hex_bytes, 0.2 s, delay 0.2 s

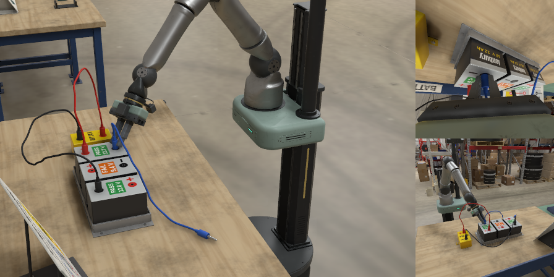R -275 857 1613, -37 77 -53, 82 0 -57, 16. Base. Camera 1824, 0 46 89, 100 0 0

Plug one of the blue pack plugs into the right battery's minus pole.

800800800800800800ABA800800800
